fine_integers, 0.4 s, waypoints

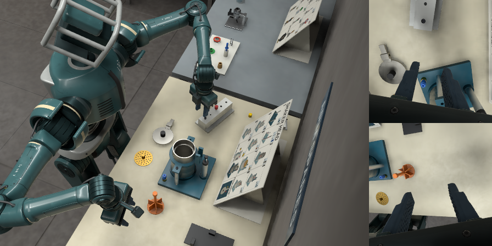R 360 -357 1169, 15 22 -96, 13 -97 -20, 53. L 393 203 1043, 1 0 -100, 89 -46 1, 34. Base. Camera 680 -784 2294, -21 57 -79, 92 38 3
36038,-35709,116919,-29138,-1643,-2401,5309,39335,20317,104294,26742,16364,35,3436,0,0,0

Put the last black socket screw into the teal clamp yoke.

36043,-35709,116923,-29143,-1644,-2401,5309,39337,24744,98686,22378,21971,-13,3436,2,-3,-1
